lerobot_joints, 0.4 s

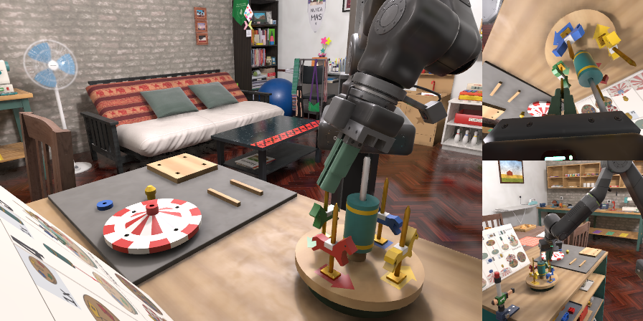R joints -6 51 82 -34 44 97, 659 -80 137, 16 -38 -91, 92 39 0, 5. Torso joints 491. Base. Camera 1096 -72 325, -89 -29 -34, -30 95 -3
{"j1.pos": -5.9, "j2.pos": 51.5, "j3.pos": 81.8, "j4.pos": -34.1, "j5.pos": 44.2, "j6.pos": 97.3, "grip.pos": 4, "t1.pos": 490.6, "forward.pos": 0.0, "left.pos": 0.0, "turn_left.pos": 0.0}

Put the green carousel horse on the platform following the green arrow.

{"j1.pos": -5.9, "j2.pos": 51.5, "j3.pos": 81.7, "j4.pos": -34.0, "j5.pos": 44.4, "j6.pos": 97.2, "grip.pos": 21, "t1.pos": 490.6, "forward.pos": 0.0, "left.pos": 0.1, "turn_left.pos": 0.0}
